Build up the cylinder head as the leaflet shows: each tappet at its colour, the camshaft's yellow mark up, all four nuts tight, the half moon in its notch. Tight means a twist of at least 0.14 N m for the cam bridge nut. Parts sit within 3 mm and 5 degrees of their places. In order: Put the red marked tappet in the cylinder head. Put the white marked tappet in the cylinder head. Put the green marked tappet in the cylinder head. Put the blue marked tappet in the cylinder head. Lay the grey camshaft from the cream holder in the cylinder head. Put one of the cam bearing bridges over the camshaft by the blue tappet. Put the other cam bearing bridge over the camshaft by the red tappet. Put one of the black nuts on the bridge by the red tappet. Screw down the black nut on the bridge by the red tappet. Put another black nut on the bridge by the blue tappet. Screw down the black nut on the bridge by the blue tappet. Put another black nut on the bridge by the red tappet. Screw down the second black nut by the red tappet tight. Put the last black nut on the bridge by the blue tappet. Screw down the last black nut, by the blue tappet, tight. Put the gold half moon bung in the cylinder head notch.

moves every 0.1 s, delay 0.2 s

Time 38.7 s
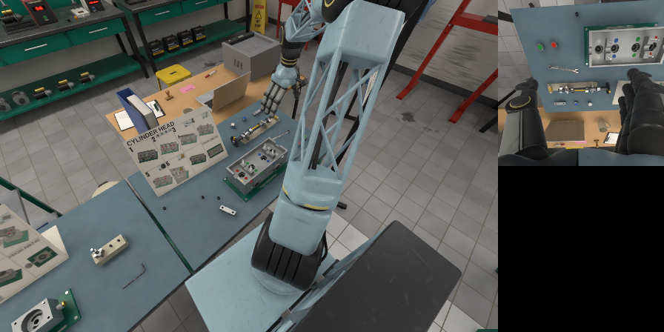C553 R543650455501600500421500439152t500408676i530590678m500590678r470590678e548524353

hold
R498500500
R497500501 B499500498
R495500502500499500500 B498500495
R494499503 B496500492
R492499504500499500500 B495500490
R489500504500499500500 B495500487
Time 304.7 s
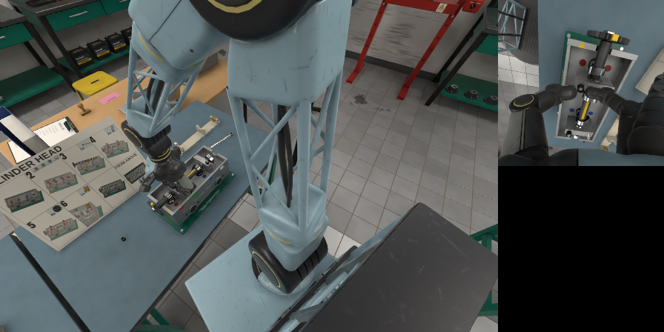C553 R441660349500600500409500541012t500481658i530625657m500517660r470620661e507506305

Rt500502500m500498499r500506495
Rt500505500m500494499
R500500500500501500500m500495500
R500500500500502500500t500504500m500495500
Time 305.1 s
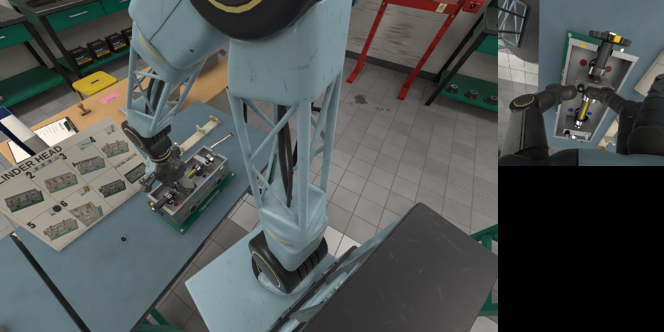C553 R441660349500600500408500540011t500482658i530625657m500516660r470620661e507506305

R500500500500505500500t500500499m500498499
R500500500500519500500t500502498i500498502m500495497r500499501
R500500500500534500500t500504497i500494505m500491495r500494505
R501500500500541500500t500505497i500491508m500490494r500490508
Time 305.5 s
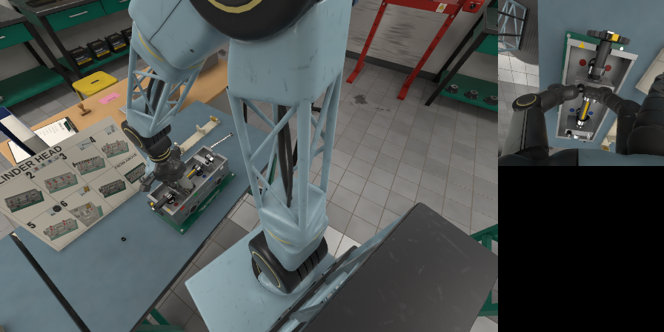C553 R441660349500600500414500551006t500484658i530624657m500513661r470624657e507506305

R501500500500542500500t500506497i500492506
R500500500500543500500i500492506m500489494r500492506
R500500500500543500500i500492506r500492505
R500500500500543500500i500492505r500492505
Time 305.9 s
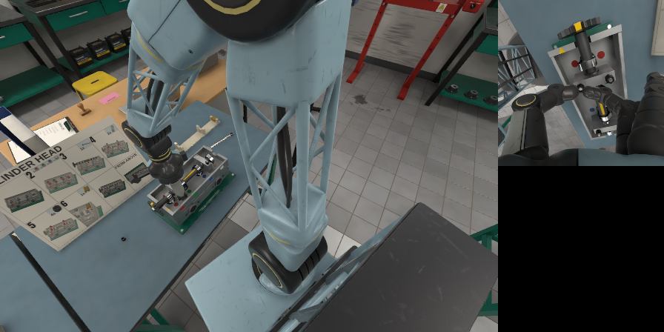C553 R441660349500600500451500587006t500484658i530615665m500513660r470615665e507506304

R500500500500542500500i500492505r500492505
R500500500500542500500r500492505
R500500500500542500500i500494503r500492505
R500500500500543499500
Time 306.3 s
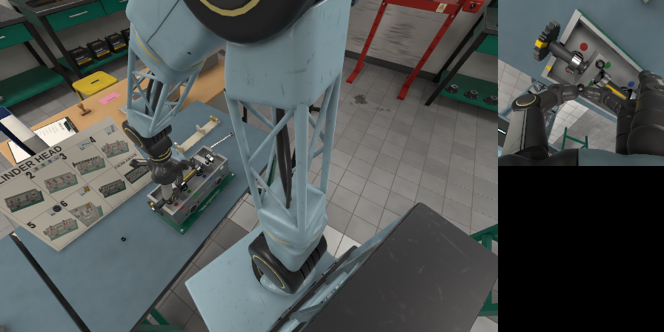C553 R441660349500600500519500598006t500484658i530605671m500513661r470604672e506506304

R500500500500543499500i500495503
R500500500500543500500i500495502r500499500
R500500500500542500500
R500500500500542500500
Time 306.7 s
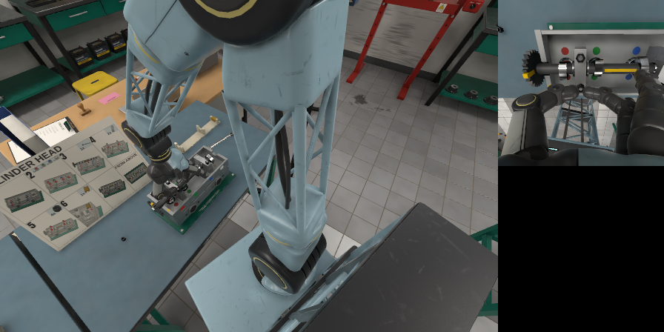C553 R441660349501600500568500574006t500484658i530600674m500513661r470599675e506506303

R499500500500542500500i500498501r500498501
R499500500500543500500
R499500500499543500500
R499500500499543500500
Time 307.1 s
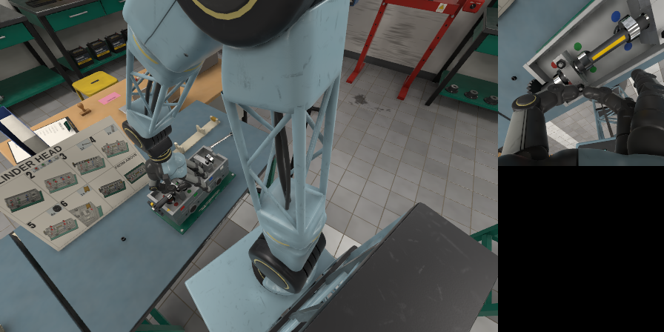C553 R441660349500600500598500521006t500484658i530596676m500513661r470598675e505506303

R499500500500540500500
R499500500500525499500
hold
R499500500500501500500
